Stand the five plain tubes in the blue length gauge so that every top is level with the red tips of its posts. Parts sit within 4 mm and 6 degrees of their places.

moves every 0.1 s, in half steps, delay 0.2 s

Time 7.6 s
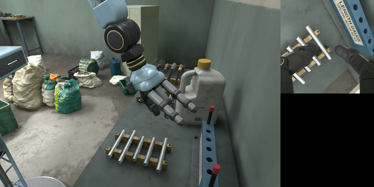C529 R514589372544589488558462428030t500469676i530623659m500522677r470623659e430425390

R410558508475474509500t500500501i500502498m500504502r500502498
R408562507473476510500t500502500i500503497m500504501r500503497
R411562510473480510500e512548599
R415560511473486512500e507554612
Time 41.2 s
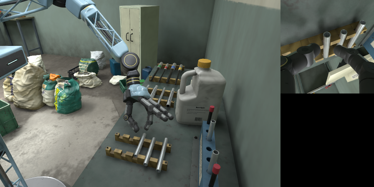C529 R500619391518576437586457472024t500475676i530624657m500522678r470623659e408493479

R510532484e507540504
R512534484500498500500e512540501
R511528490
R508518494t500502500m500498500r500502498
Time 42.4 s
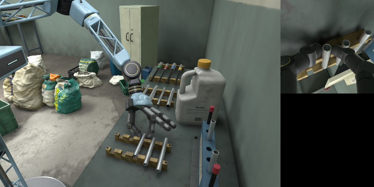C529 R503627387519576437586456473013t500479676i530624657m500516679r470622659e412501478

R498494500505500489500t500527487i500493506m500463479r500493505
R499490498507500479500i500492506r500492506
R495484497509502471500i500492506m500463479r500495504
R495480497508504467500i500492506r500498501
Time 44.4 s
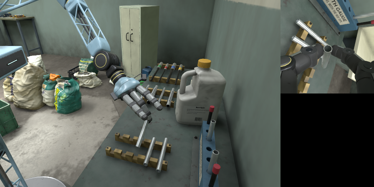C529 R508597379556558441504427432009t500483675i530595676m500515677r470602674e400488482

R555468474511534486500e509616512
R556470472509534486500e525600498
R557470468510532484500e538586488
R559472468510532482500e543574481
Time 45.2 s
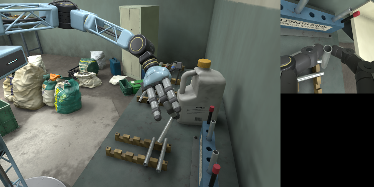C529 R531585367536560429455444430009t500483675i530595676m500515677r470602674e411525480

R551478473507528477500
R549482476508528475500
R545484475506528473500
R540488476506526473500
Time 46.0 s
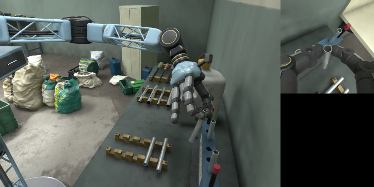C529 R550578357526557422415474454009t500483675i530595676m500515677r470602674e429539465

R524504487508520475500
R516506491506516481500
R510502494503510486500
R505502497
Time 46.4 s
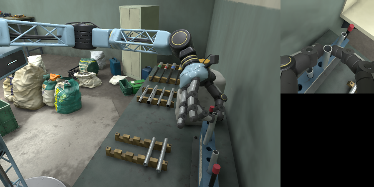C529 R555579354523556421406493468009t500483675i530595676m500515677r470603674e434543460

hold
R500500500500500500500
hold
hold
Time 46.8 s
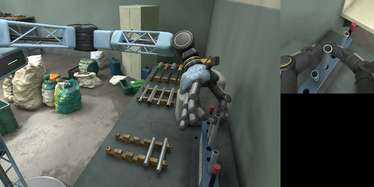C529 R556579353523556420405497470009t500483675i530595676m500515677r470603674e434544459

Rt500521490m500465480
R499500498t500517493i500499500m500471485
R497500497500502500500t500514495m500475488
R497502495498502501500t500512496m500478490
R497504495t500511496m500480491
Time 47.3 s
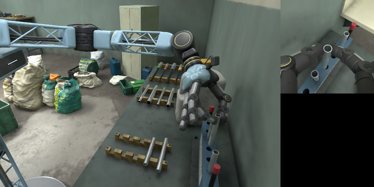C529 R556579353523556420404497471009t500482675i530594676m500515677r470603674e434544459

R499508498t500510496m500482492
R498510500m500483493
R500512500t500509496m500484493
R500512498t500509497m500485494
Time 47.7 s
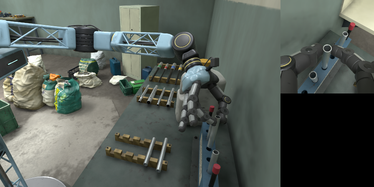C529 R555580353522555419404497471010t500481676i530594676m500515678r470603674e434545458

R500510498
R498510500i500501500m500486494e502496500
R498510500t500509497e503484503
R500508500e503482503
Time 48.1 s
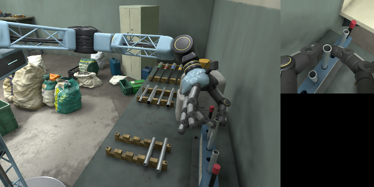C529 R556583352522555419404497471010t500481676i530594676m500515678r470603674e434546458

Re504488501
hold
hold
R500504500504504501500
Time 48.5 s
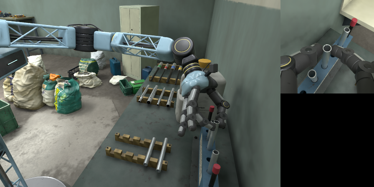C529 R555584352522555419404496471010t500481676i530595676m500515678r470603674e435543459

R500510500508508502500
R502512499516516504500
R503512497521522505500
R505510497525524506500
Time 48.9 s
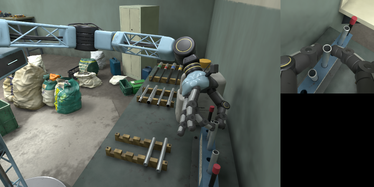C529 R555586353519558421403497475010t500481676i530595676m500515678r470603674e438541456

R503512497526524504500
R503512497524522503500
R503516497520518503500
R502518499
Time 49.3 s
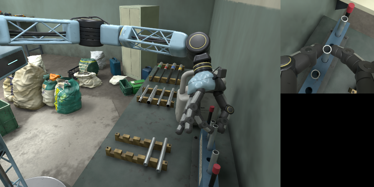C529 R556588352504571430400497492010t500481676i530595676m500515678r470603674e447532447

R500518500
R498514500502500500500t500507497m500489495
R498508500t500505499m500493497
Rt500504499i500503499r500507495
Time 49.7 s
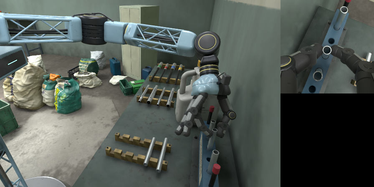C529 R556592352499575434400496497010t500481676i530595676m500515678r470603674e450531444

R500506500t500505499i500504498m500491497
Rt500506498i500502499m500490497
Rt500507498i500499500m500489496r500506496
Rt500505498m500491497r500505497
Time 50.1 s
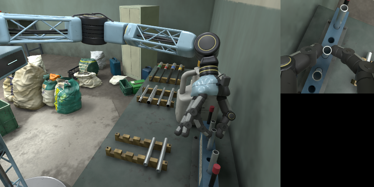C529 R556592352499576435400496497011t500481676i530598675m500515677r470603673e450531444

R500502500t500502499i500500501m500497499r500501499
R500500498t500499500i500501500m500501500r500499500
Rr500498501
Rt500499500m500501500
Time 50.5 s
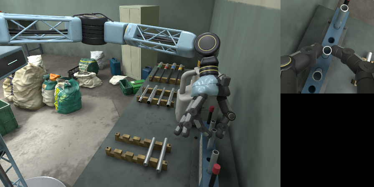C529 R556592352499576435400496497012t500480676i530597675m500515677r470604672e450531444

Rt500499500m500501500
Rt500496500i500504498m500503500r500502499
Rt500495500i500512493m500505500r500508495
R498492500i500517490r500514490
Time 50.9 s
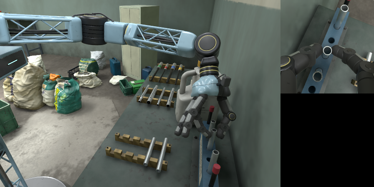C529 R556592352499576435400496497016t500479676i530598675m500518678r470604673e450531444

R498480500i500516490r500510493
R498466501498498501500i500514490m500502500r500506495
R496456501497496505500i500510492r500505496
R491456502492492515500i500507494r500505496
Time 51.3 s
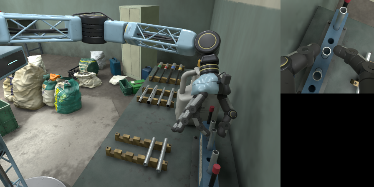C529 R556589352499576434400496497024t500475676i530617663m500522678r470615665e450529444

R487462503487488522500i500504496r500506495
R480476506485484527500
R477482509485482529500r500505496
R473488508485482531500i500501499
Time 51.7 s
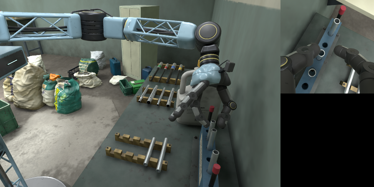C529 R553581353495570429402482489025t500474676i530623658m500523678r470618663e448528446

R472496508486482532500r500505496
R470504507488480532500r500505496
R467508509492480533500
R465514510495480532500
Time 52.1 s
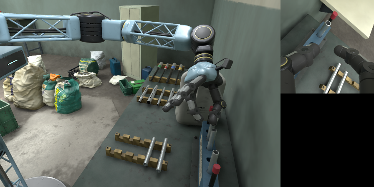C529 R547580354490562422411459479025t500474676i530624657m500523678r470623659e445531450

R465520508495480532500r500502498
R465524510497478532500
R463524510499478533500
R463526510501476531500r500503497
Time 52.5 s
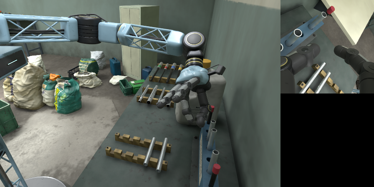C529 R540583356489557418428439468025t500474676i530624657m500523678r470623659e440533456

R463526508501476529500
R463528508504474528500
R463528510506474528500
R463528508506472526500
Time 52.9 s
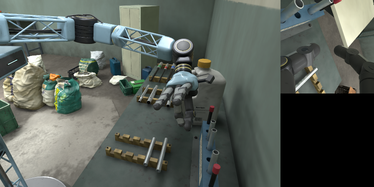C529 R532589358492556417450426455025t500474676i530624657m500523678r470622659e433533463

R465528508506472526500
R467528509507472524500e469482528
R468528507507472524500
R468528507509470523500
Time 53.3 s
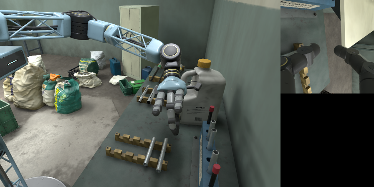C529 R525595360497559419475421444025t500474676i530624657m500523678r470622659e426529469

R470526505510468521500
R470526505510468521500
R472526506510468521500
R474524506510468521500
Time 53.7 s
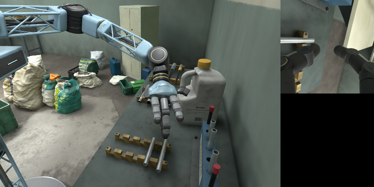C529 R519601362506564423501423436025t500474676i530624657m500523678r470622659e421520474

R472524504508468518500
R474522504509468516500
R474522504510468517500
R477520503510466519500
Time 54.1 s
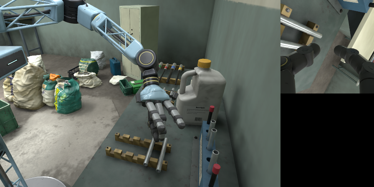C529 R514606363514570430527429435025t500474676i530624657m500523678r470622659e419507474

R477522501509466516500
R479520501509466516500
R479520501509466516500
R482518500509466514500
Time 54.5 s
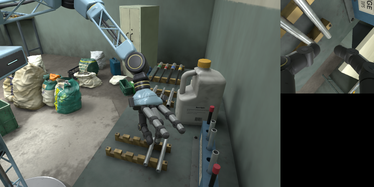C529 R510611364521576439551438441025t500474676i530624657m500523678r470622659e423490468

R482518500509464514500
R483516502509464514500
R484514500507464514500
R485512501507466512500
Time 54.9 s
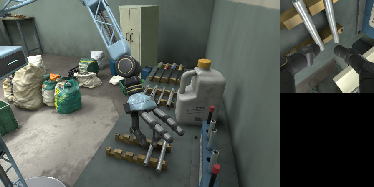C529 R506615365528582449571447454025t500474676i530624657m500523678r470622659e431472454

R487512501507468512500
R490510500506476510500
R494506499505484505500
R496504501503492503500
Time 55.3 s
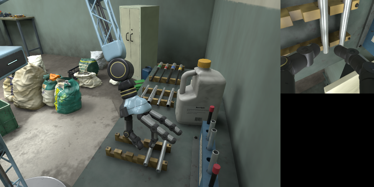C529 R504617365531586459584455470025t500474676i530624657m500523678r470622659e437460438

hold
R500500500
hold
hold
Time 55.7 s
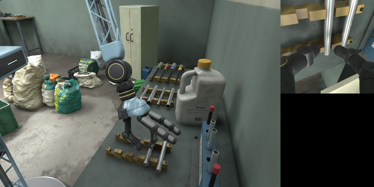C529 R503618366532587461585456472025t500474676i530624657m500523678r470622659e439458434

R504510499
R512520501
R516530500
R519534498500498500500
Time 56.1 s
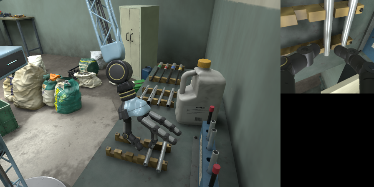C529 R504620366532587461585456472025t500474676i530624657m500523678r470622659e440460434

R515530497
R509520498t500502499m500499500r500502498
R503510497t500506499m500496500
Rt500506500
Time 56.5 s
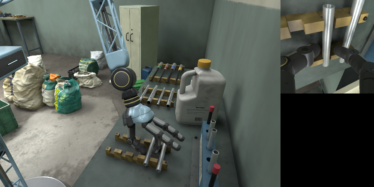C529 R508626365532587462586456473025t500475676i530624657m500523678r470622659e444465433

R501500496m500496500r500503497
Rt500501500
Rt500508497i500498503m500488496r500501499
Rt500512495i500495505m500481493r500497502
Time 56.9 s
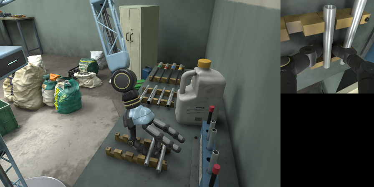C529 R508626365532587462586456473015t500480676i530624657m500519678r470621660e444465432

Ri500493506m500484494r500494505
R501500504i500492506r500493505
R502498509t500508497i500495504m500489496
R503498513t500503499i500501499m500496498r500501499
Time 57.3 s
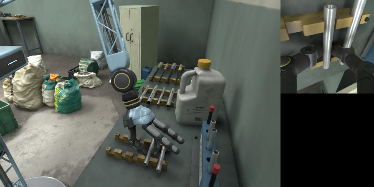C529 R508626365532587462586456473011t500481675i530617663m500515677r470613667e444465433

R505500515t500499500i500505496m500500499r500505497
R504500511m500501500
R501498506t500499500r500501499
R495490503t500499500
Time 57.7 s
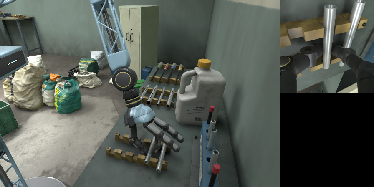C529 R509626368532587462586456473014t500480675i530620661m500517677r470616665e443466435

R489478504t500497500m500502500r500502499
R485464511498502501500t500496500m500503500
R482456516496504501500i500502498m500504500r500508494
R493468529489504502500i500503498r500508494
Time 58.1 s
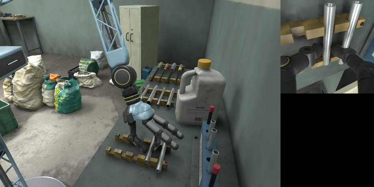C529 R507622369532587461586456473018t500478675i530621660m500519677r470614666e440463437

R504484538485506505500i500503497m500502500r500507494
R512496546482508506500m500502501r500505496
R517498551480510506500e435598612
R520500556478512507500t500499500i500503497r500503497
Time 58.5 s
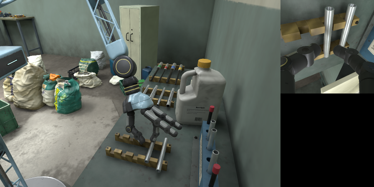C529 R507617376527584453586457473023t500476675i530621660m500522677r470621660e428471455

R520504556476510507500i500503497
R516506545481508504500i500503497
R510506527487504501500r500501499e471570538
R506504510i500506494e485540519
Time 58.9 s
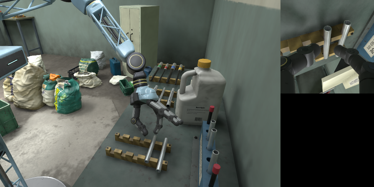C529 R510618386520577439586456473025t500475675i530618663m500523678r470624657e417492473

hold
R500502500500500500500
hold
hold
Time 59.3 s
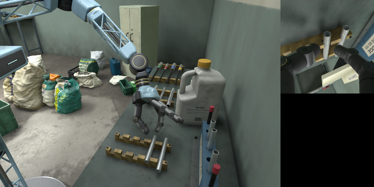C529 R511618388519575437586456473025t500475675i530619662m500523678r470625657e415497476

R503508495
R507520487e511522496
R512532484500502500500e513542499
R516536485e515546497
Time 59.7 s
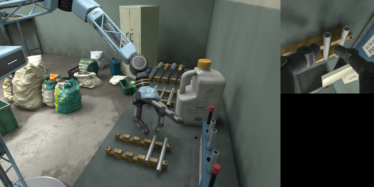C529 R511620387519576437586456473025t500475675i530619662m500523678r470625657e416499475

R512528491e516528493
R508518494502500500500t500501500m500498500e512516494
R503508497t500504500m500495500e505504497
R499502496m500495500
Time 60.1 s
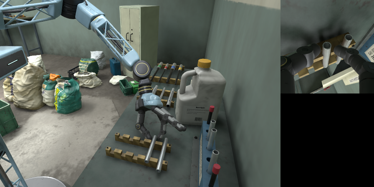C529 R514626384518576437586456472024t500475675i530619662m500523678r470625657e419506474

R499500496t500504501m500495500
Rt500504501m500495500
Rt500505500m500495500
Rt500501500m500499500
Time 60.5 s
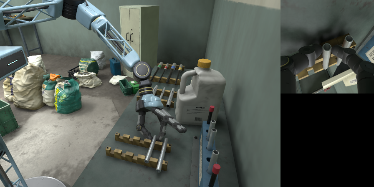C529 R514627384518576438586456472015t500479676i530619662m500517678r470625657e419506474

Rt500510496i500504496m500484493r500497503
R498496500501500494500t500520491i500501499m500469484r500493506
R499492498503500488500t500528486i500497503m500459476r500493506
R496486499505502479500t500527486i500495504m500461477r500492506
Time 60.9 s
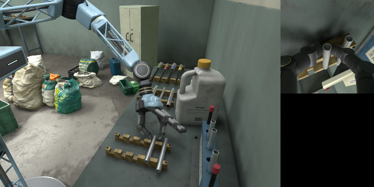C529 R514626384519576438585455472010t500481676i530618663m500514678r470622659e419505474

R497482497509502469500t500527486i500494504m500460476r500492506
R495478497511504463500i500494504r500492506
R493476494509504461500i500495503r500492505
R493476494509506461500i500494504r500492505
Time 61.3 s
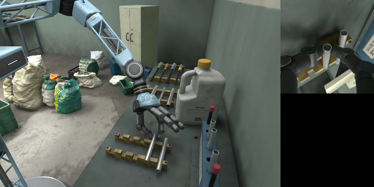C529 R514623383533574441574441468009t500482675i530610668m500514677r470612667e415500476

R493476494509508461500i500493504r500492505
R496472493509508461500r500492505
R494468492511508461500
R494458490512510464500i500496502
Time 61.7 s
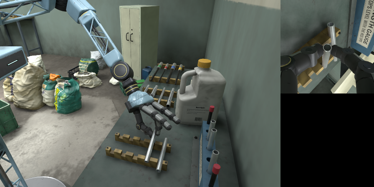C529 R513618382550566444553426460009t500482675i530603673m500514677r470603673e410496479

R495450487514512464500
R498444489518514467500
R502440490519516470500t500526487i500497501
R514442491519520472500
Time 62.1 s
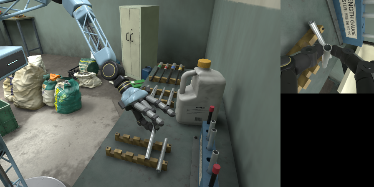C529 R512607381561558446529420448009t500482675i530600675m500514677r470599675e410486476

R524450493520522474500
R537456498521524478500i500497501
R546456494521526478500
R550458495520526478500
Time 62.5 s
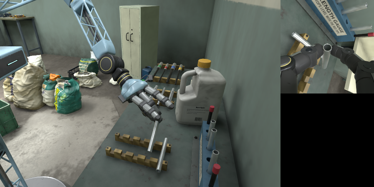C529 R517596379563554445505426433009t500482675i530596676m500514677r470599675e410478473

R552460496520526478500
R556462497521524478500e479596538
R558464497520522478500e487606530
R561464496520524478500e495614521
